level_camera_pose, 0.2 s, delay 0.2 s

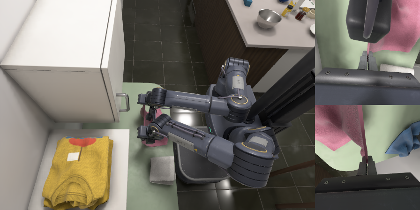R -2 813 505, -28 87 41, -96 -29 -4, 3. L 5 813 302, -29 95 12, 96 29 3, 3. Base. Camera 1735, 8 85 52, 100 -9 0
R500703376472587541404471496003 L501703326471595512596529503003 B500500500

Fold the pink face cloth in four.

R491707376459580544411455496000 L493706325455589510589545503000
